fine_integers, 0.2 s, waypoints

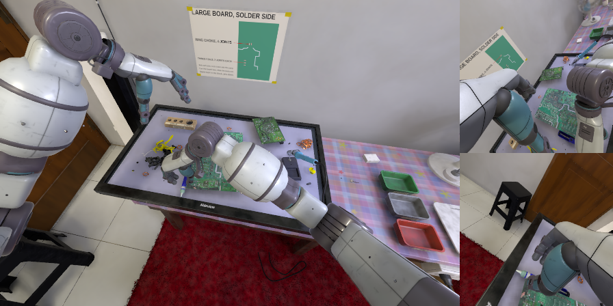R 580 185 711, -2 0 -100, 15 99 0, 35, tips 22 30 153, 30 85 155, 6 86 154. L 673 190 981, 1 -1 -100, -70 72 -1, 119, tips 22 14 152, 30 -130 154, 6 -130 154. Base. Head 0 52. Camera 229 0 1323, 62 0 -78, 0 -100 0
57976,18528,71112,-2314,-31089,-11,3471,2160,3005,15312,2960,8470,15460,599,8561,15450,67331,19020,98068,-11771,29096,-131,11900,2150,1368,15189,2988,-12969,15356,578,-13017,15447,0,0,0,-12,9019

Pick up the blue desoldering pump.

57251,20168,69758,-1591,-31278,-97,3419,2160,3044,15310,2959,8464,15463,594,8596,15456,67328,19012,98072,-11770,29100,-157,11900,2152,1368,15190,2990,-12968,15357,579,-13017,15447,7,6,0,-9,9018
